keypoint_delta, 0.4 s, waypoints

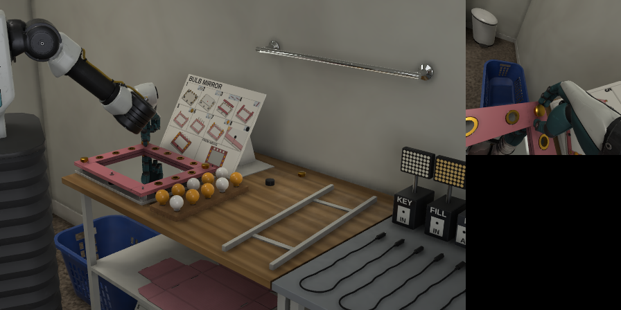R -319 719 2178, 0 100 -1, -10 0 100, 33, tips 15 22 124, 24 70 125, 7 71 125, -10 41 66, -21 39 60. Base. Camera 779, 0 34 94, 100 1 0

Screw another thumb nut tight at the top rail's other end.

R498500500499500495499500504t500501500i500501500m500501500l500500500 B500500500
